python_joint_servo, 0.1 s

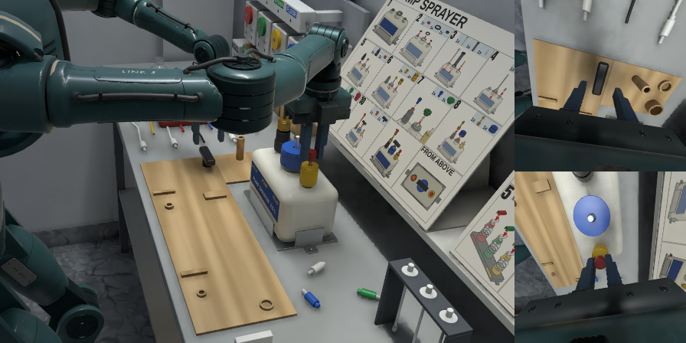R joints 90 16 -92 62 -90 89 135, 575 -96 187, 0 -1 -100, 100 1 0, 19. L joints 77 45 -94 97 79 -79 -36, 466 210 77, 0 1 -100, 100 0 0, 49. Torso joints 416. Base. Camera 119 -933 689, 33 80 -50, 94 -35 7
right.servo_j([1.568, 0.281, -1.603, 1.084, -1.562, 1.550, 2.359])
right.gripper.move(0.019)
left.servo_j([1.341, 0.780, -1.638, 1.695, 1.371, -1.375, -0.632])
left.gripper.move(0.049)
torso.move(0.416)
base.move(0.000, 0.000, 0.000)

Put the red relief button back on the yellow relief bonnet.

right.servo_j([1.557, 0.278, -1.607, 1.076, -1.567, 1.541, 2.354])
right.gripper.move(0.011)
left.servo_j([1.340, 0.777, -1.638, 1.691, 1.373, -1.375, -0.634])
